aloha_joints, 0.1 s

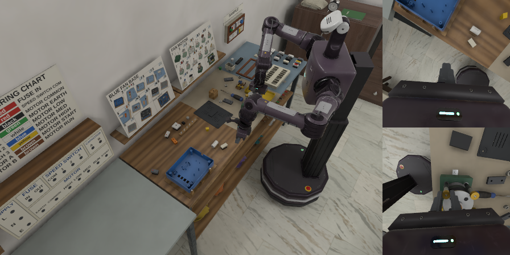R joints 104 26 -112 115 -71 5 110, 392 -71 144, 0 0 -100, 92 -39 0, 19. L joints 121 65 -119 101 -79 3 119, 512 375 236, 20 6 -98, -7 -99 -8, 0. Torso joints 761. Base. Camera 562 1321 1440, 14 -64 -76, -99 -14 -6
[2.112, 1.128, -2.083, 1.759, -1.382, 0.049, 2.085, 0.00, 1.812, 0.458, -1.949, 2.010, -1.232, 0.081, 1.921, 0.17, 0.761, 0.000, 0.000, 0.000]

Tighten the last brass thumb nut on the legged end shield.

[2.112, 1.127, -2.083, 1.758, -1.382, 0.049, 2.084, 0.00, 1.804, 0.459, -1.942, 2.005, -1.239, 0.076, 2.397, 0.00, 0.761, 0.000, 0.000, 0.000]
